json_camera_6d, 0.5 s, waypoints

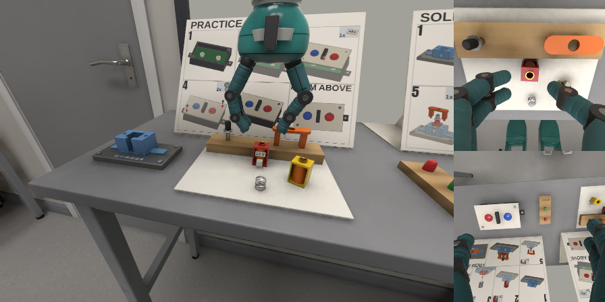R 370 -232 14, 0 88 47, -97 -11 21, 126, tips 0 -75 146, 12 74 147, -12 74 147. L 60 -47 284, 0 89 46, 96 13 -24, 42, tips 0 30 145, 12 -29 146, -12 -29 146. Base. Head 14 28. Camera 177, 0 -88 -47
{"right": {"position": [0.370, -0.232, 0.014], "rotation": [-0.239, 0.460, -0.855, -0.971, -0.114, 0.210], "gripper": 0.126, "thumb": [0.000, -0.075, 0.146], "index": [0.012, 0.074, 0.147], "middle": [-0.012, 0.074, 0.147]}, "left": {"position": [0.060, -0.047, 0.284], "rotation": [0.272, -0.447, 0.852, 0.962, 0.128, -0.240], "gripper": 0.042, "thumb": [0.000, 0.030, 0.145], "index": [0.012, -0.029, 0.146], "middle": [-0.012, -0.029, 0.146]}, "base": [0.000, 0.000, 0.000], "head": [0.240, 0.491]}

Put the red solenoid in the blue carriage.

{"right": {"position": [0.370, -0.232, 0.014], "rotation": [-0.239, 0.460, -0.855, -0.971, -0.114, 0.210], "gripper": 0.126, "thumb": [0.000, -0.075, 0.146], "index": [0.012, 0.074, 0.147], "middle": [-0.012, 0.074, 0.147]}, "left": {"position": [0.060, -0.026, 0.295], "rotation": [0.275, -0.447, 0.851, 0.961, 0.129, -0.243], "gripper": 0.035, "thumb": [0.000, 0.027, 0.145], "index": [0.012, -0.028, 0.146], "middle": [-0.012, -0.028, 0.146]}, "base": [0.000, 0.000, 0.000], "head": [0.240, 0.491]}
